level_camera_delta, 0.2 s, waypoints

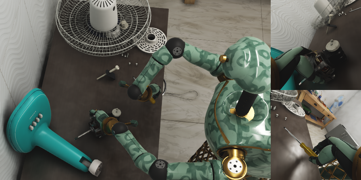R 107 1566 879, -1 100 4, 80 -2 61, 11, tips 13 26 104, 17 50 106, 4 49 105. L -87 1567 761, -14 98 11, 61 18 -77, 71, tips 4 1 104, 19 -84 106, 4 -81 105. Camera 1615, 3 86 50, 100 -3 0

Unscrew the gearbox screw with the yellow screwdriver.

R508526496497523500489t501512496i500493497m500496498 L501506501500501500485t511452490i498531502m500517499
